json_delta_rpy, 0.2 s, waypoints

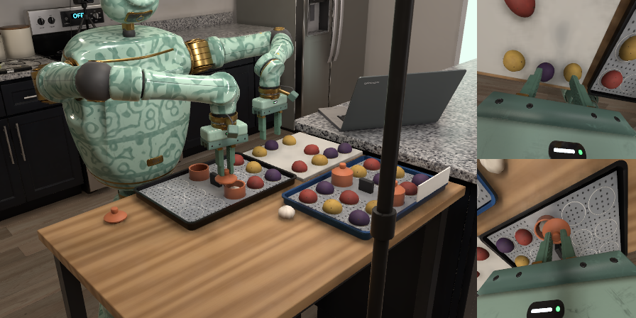R 512 -2 96, -1 0 -100, -20 -98 0, 17. L 357 312 75, 2 -1 -100, 0 -100 1, 55. Base. Camera 1386 -701 596, -70 60 -39, 66 75 -3

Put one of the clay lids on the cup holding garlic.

{"right": {"position": {"x": 1.5, "y": 24.2, "z": -5.5}, "rotation": {"roll": 0.3, "pitch": -0.4, "yaw": -0.5}, "grip": 0.11}, "left": {"position": {"x": -17.4, "y": 23.3, "z": -12.5}, "rotation": {"roll": 0.3, "pitch": 0.4, "yaw": -0.6}}, "base": {"forward": 0.2, "left": 0.3, "turn_left": 0.0}}
